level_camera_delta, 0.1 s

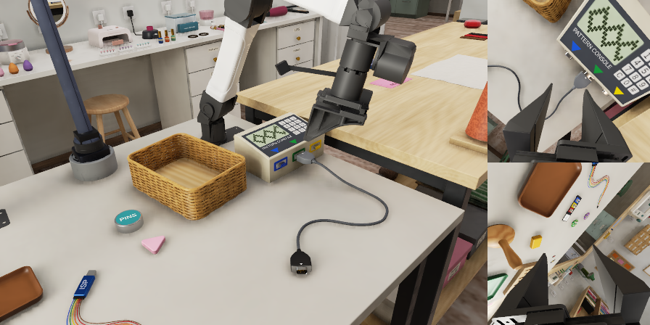R -449 322 352, 60 61 -51, 79 -56 26, 75. L 121 338 716, -26 96 -9, 27 16 95, 52. Camera 448, -2 49 87, 100 4 0

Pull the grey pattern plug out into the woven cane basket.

L502506503502515497500
